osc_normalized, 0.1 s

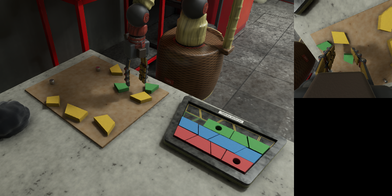R 505 27 98, 5 0 -100, 95 -30 5, 60. Base. Camera 1138 609 709, -60 -49 -64, -65 76 2

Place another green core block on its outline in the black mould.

[0.015, -0.111, -0.035, 0.001, 0.009, -0.030, 0.10, 0.000, 0.000, 0.000]
